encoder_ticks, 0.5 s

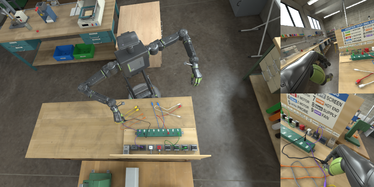R joints 90 81 -103 121 44 -51 84, 473 -337 135, 17 22 -96, 93 -35 8, 0, tips 16 37 124, 16 57 126, 7 45 63, -10 43 56, -22 41 51. L joints 80 94 -90 108 125 -13 -15, 494 387 228, 43 -45 -79, -88 0 -48, 24, tips 15 -27 124, 24 -66 125, 6 -66 125, -10 -40 66, -22 -39 59. Torso joints 467. Base. Camera 982 -182 1492, -45 7 -89, 42 89 -15
3073,2970,873,3430,2552,1465,3002,0,16,37,124,16,57,126,7,45,63,-10,43,56,-22,41,51,2959,3121,1026,3277,3466,1897,1883,24,15,-27,124,24,-66,125,6,-66,125,-10,-40,66,-22,-39,59,467,0,0,2048

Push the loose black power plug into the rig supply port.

3104,2887,844,3404,2562,1466,3016,0,18,51,119,19,44,120,7,45,63,-11,43,56,-21,42,51,2959,3122,1028,3278,3461,1896,1889,24,15,-27,125,24,-65,125,6,-66,125,-10,-41,65,-21,-39,59,466,1,-5,2005
